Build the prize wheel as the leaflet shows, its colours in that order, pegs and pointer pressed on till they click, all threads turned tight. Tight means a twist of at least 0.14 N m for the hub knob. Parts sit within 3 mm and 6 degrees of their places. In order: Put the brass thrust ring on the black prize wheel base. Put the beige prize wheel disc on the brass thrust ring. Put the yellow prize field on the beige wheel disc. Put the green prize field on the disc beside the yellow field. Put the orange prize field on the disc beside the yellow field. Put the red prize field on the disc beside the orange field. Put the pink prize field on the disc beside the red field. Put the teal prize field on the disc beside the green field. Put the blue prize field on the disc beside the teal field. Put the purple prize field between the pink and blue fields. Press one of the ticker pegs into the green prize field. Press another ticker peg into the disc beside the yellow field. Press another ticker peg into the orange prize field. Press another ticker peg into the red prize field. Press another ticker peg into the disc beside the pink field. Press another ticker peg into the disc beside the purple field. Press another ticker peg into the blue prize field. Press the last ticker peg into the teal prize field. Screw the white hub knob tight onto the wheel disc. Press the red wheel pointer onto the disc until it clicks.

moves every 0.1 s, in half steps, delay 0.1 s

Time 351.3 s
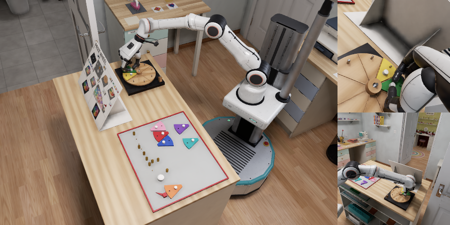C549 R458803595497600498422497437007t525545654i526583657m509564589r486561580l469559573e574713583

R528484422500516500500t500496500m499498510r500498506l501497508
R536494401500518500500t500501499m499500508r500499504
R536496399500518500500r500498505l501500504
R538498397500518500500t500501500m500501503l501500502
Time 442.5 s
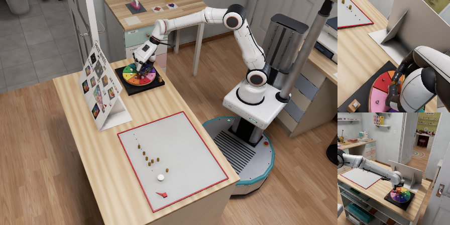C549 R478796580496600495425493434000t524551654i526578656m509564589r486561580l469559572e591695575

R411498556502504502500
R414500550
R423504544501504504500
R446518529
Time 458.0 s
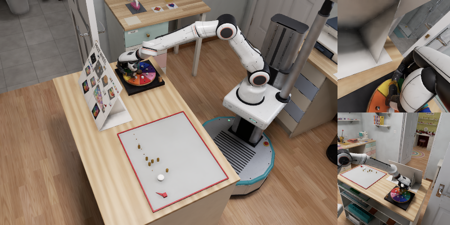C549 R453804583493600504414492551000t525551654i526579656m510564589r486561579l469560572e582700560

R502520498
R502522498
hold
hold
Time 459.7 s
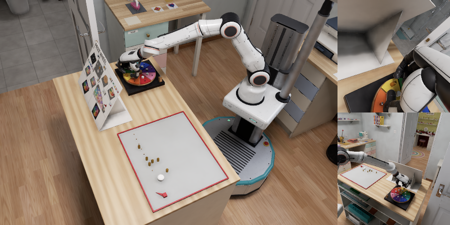C549 R457798573493600503411493545019t524538655i524594656m509563601r486557590l469556580e589694557

R545498404500482500500m500500503r500500503l500500502
R543498404498482500500m500500502l501500502
R541498402498484498500r500499502l501500502
R539500401498484498500
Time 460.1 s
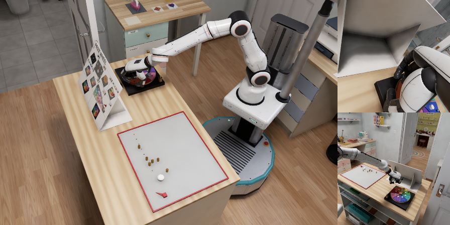C549 R466798555492600503407492535017t524540655i524594656m509562604r486558592l469557582e595690553

R538500401498482498500l500499502
R536500401498482498500
R534498398498482500500
R534500398498482500500
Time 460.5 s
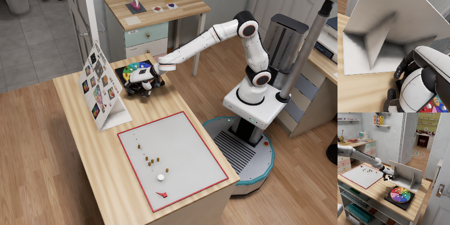C549 R474798533493600502403492523017t524540655i524594656m509562605r486557594l469556584e601687548

R530498398498482500500
R528500397498484498500l501500500
R526500399498484498500
R524500397498482500500
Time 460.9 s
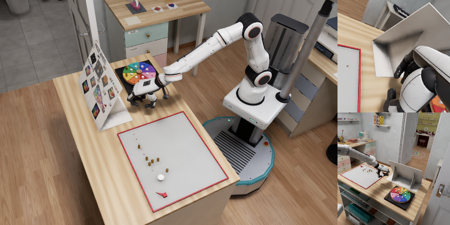C549 R480798511492600501401492510017t524540655i524594656m509562605r486557594l469556584e604687542

R522498398498482500500
R520496396498482500500
R518498396498482500500
R516500397498484500500
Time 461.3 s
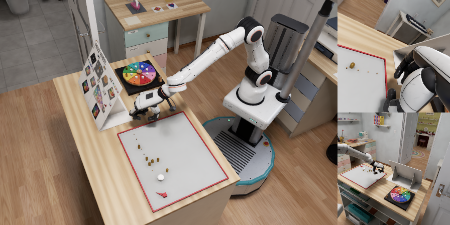C549 R485798488492600501400493497017t524540655i524594656m509562605r486557594l470556584e603688536

R512498398498484500500
R510498396498482500500
R507500400498482500500
R505504399496482499500
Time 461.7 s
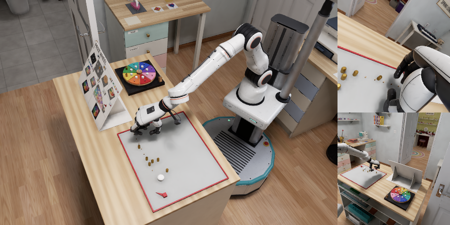C549 R487798465493600500402493484017t524540655i524594656m509562605r486557594l470556584e600692528

R506518410496484501500
R505534426498484502500
R502542456498488502500
R498542486498492502500
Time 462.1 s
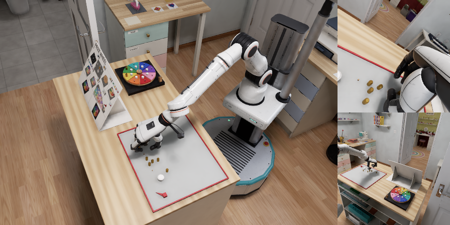C549 R489802444494600499404494471017t524540655i524594656m509562605r486557594l470556584e596698520

R500526500
hold
hold
R499498504498500500500
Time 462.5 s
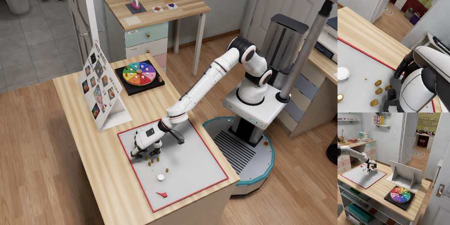C549 R489808442493600498406493468017t524540655i524594656m509562605r486557594l470556584e594701518

hold
R502498502
hold
hold
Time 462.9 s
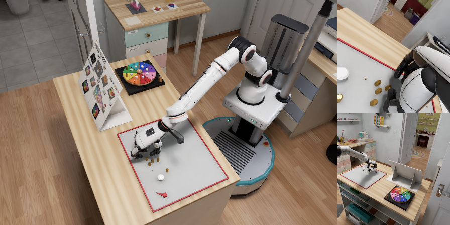C549 R488808442493600497406493468017t524540655i524594656m509562605r486557594l470556584e594700518

R500498502
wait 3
R501508504t500504500i500495500
R501520504
R502526502t500504500i501495500
R502524502t500503500i501495500
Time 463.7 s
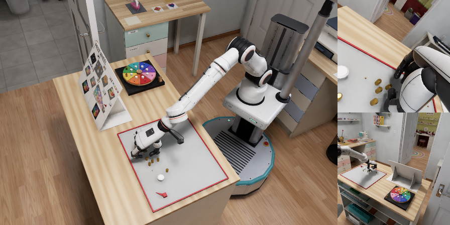C549 R488812443494600497406493468012t524543655i524590657m509562605r486557594l470556584e593702517

R502518502i501495500
R502512502t500502500i500495500
Rt500503500i500495500
Rt500503500i500495500
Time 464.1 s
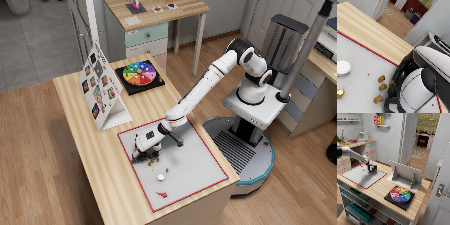C549 R488815443493600497406493468007t524545655i525586657m509562605r486557594l470556584e592703517

Rt500504500i501494500
Rt500504500i501494500
Rt500504500i501494500
Rt500501499i500497498
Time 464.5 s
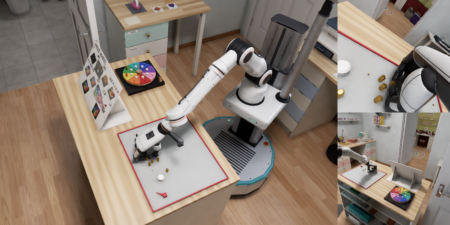C549 R488815443493600497406493468000t524549655i526580658m509562605r486557594l470556584e592702517

Rt501506496i501493495m500500497r500501497l500500497
Rt502511494i502489493m500500495r500500496l501500496
Rt502512494i502489493r500500496
Rt501512495i502488494m500500495r500500496l501501496
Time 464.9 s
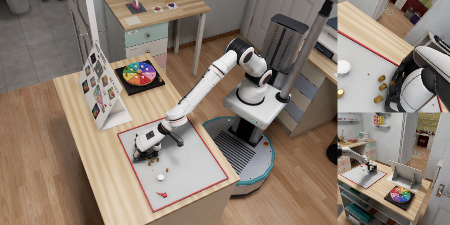C549 R488815443493600497406493468000t524550654i526578656m509562602r486557591l470556582e592703517

Rm500500496r500500496
R500492500m500500496r500500496l501501497
R500486500t502512495m500500496r499501496l500501497
R502478500m500500496r499501496l500501497
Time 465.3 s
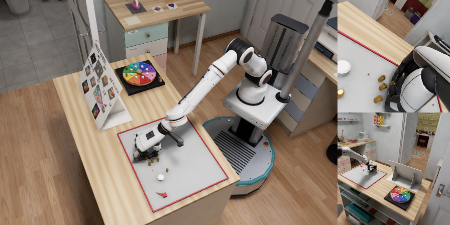C549 R488815443493600497406493468000t524550654i526578656m509562596r487557586l471557577e592702517

R502470502m500500496r499501496l500501497
R501458508500512500500m500500496r500501497l500501497
R499450518500524500500
R495448542500528500500m500501497r500502498l500501498
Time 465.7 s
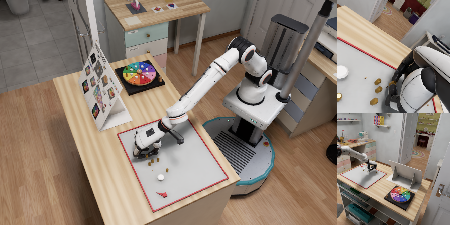C549 R488809443493600497404493472000t524550654i526578656m509562592r486558582l470558574e594700518

R490452569502528500500
R486466591502528498500
R482480602500528498500m500501500r499502499
R482494606500530500500
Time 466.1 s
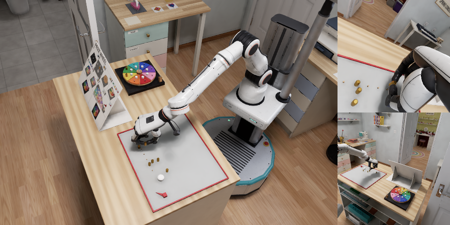C549 R486799457493600499401493493000t524550654i526578656m509563589r486559580l469559572e598695523

R483498611502530500500
R483500609502528498500
R482498606502530498500
R483500609504530501500
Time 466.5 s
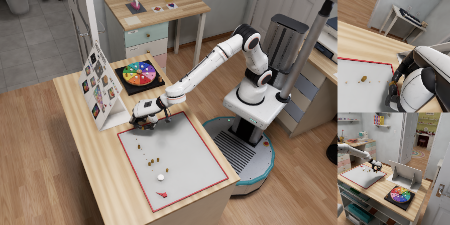C549 R482798480493600499401493515000t524550654i526578656m509564589r485561580l469559572e599692530

R483500607504528501500
R483500609502530500500
R481498608502530500500
R482498604502528500500
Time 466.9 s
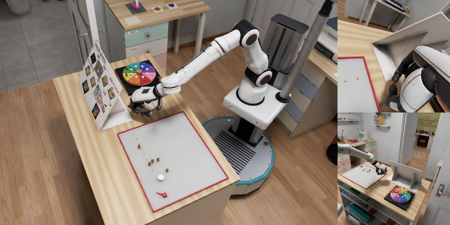C549 R477798507493600502408493539000t524550654i526578656m509564589r485561580l469559572e598691537

R483498607502530500500
R483498609502530500500
R483498607502528500500
R482500606502530498500
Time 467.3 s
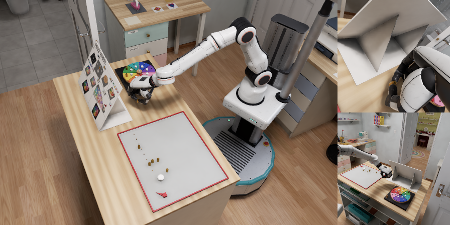C549 R473798527494600503417493556000t524550654i526578656m509564589r485561580l469559572e596691541

R482500604502530498500
R483500607502528500500
R483498607502528502500
R485498599502530500500
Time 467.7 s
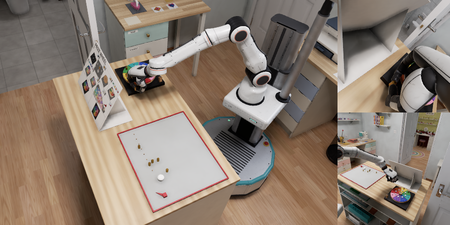C549 R469798551495600504432494573000t524550654i526578656m509564589r485561580l469559572e591693546

R486500591504530501500
R489510565504522501500
R495518542502516500500
R499512518502510500500
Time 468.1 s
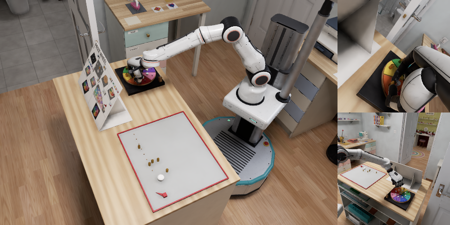C549 R466799570496600505448494585000t524550654i526578656m509564589r485561580l469559572e585697550

hold
R502498498
hold
hold
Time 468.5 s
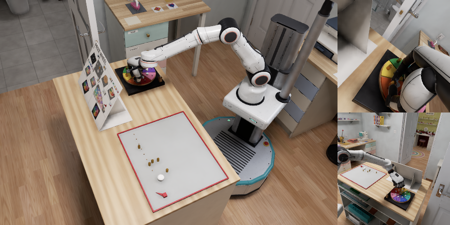C549 R465801573496600506452493587000t524550654i526578656m509564589r485561580l469559572e583698551

hold
R502498498
R503498496
hold
hold
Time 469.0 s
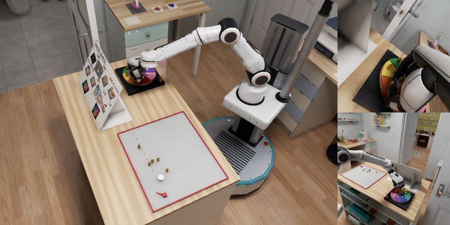C549 R465801572496600506452493587000t524550654i526578656m509564589r485561580l469559572e583699550

R504498501
hold
R504498501
R506500499
R506502499
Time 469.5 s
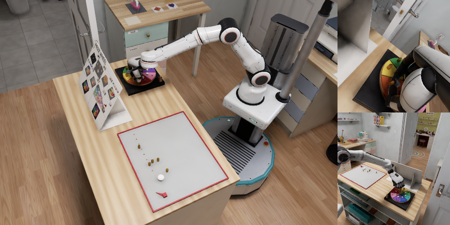C549 R466801572496600506452493587000t524550654i526578656m509564589r485561580l469559572e583698550

R504504499
R502504500
R502504502
R502504502
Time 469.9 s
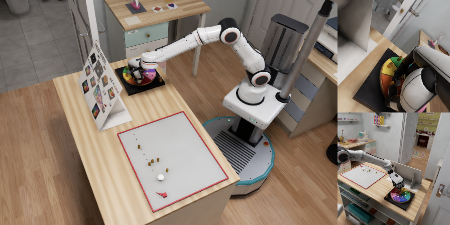C549 R466803572496600506452493587000t524550654i526578656m509564589r485561580l469559572e583699550

R502504500
hold
hold
R504508499
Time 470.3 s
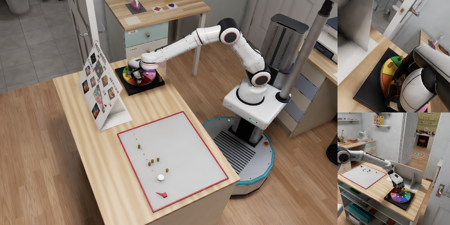C549 R466803572496600506452493587000t525551654i526578656m509564589r485561580l469559572e583699550

R502514498
R502518498
R504520501
R504518501
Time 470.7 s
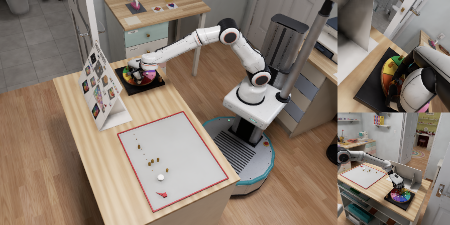C549 R466804572496600506452493587000t524550653i526578656m509564589r485561580l469559572e582699550

hold
hold
R504506499t501509497i502492497
R504504499t500503499i500497499
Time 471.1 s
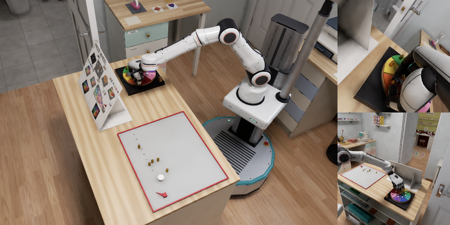C549 R466805572496600506452493587000t525550653i526578656m509564589r485561580l469559572e582699550

R502504498t500499500i500501500
R502502498t500498500
R504500499t500498500i500501500
R504494501t500497500i500502500
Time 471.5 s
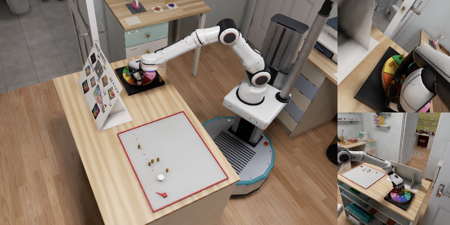C549 R466806572496600506452493587002t524548653i526580656m509564589r485561580l469559572e582699550

R502474500t500494501i499507500m500499502r500499502l500499502
R503454496t500489501i498515500m500499508r501496505
R507434483500498500500t499492501i498511500m500497510r500497509l501497507
R512430466500496500500t500497500m500498510r500499506l501498505
